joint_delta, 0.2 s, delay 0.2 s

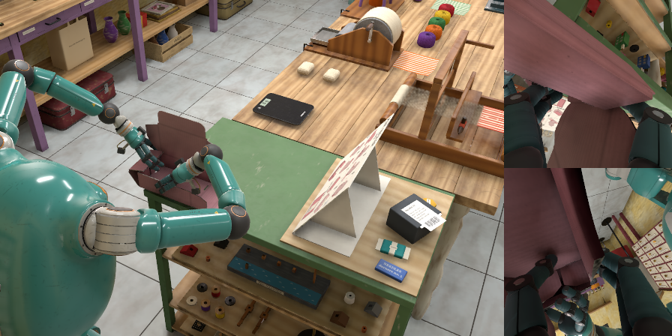R joints 72 44 -54 88 -67 73 49, 435 2 889, -35 66 -67, -92 -13 36, 41, tips 0 -55 147, 12 0 141, -12 5 144. L joints 111 67 -113 105 -40 16 60, 525 87 912, 25 -67 -70, 79 55 -25, 80, tips 0 50 145, 12 -48 146, -12 -47 147. Torso joints 451. Base. Camera -493 -967 2057, 65 42 -63, 56 -83 2

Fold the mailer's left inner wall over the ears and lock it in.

R497491490474508519506486t500497501i500494496m500495497 L366508673384643702409499t500499500i500499500m500498500 T499 B500500500
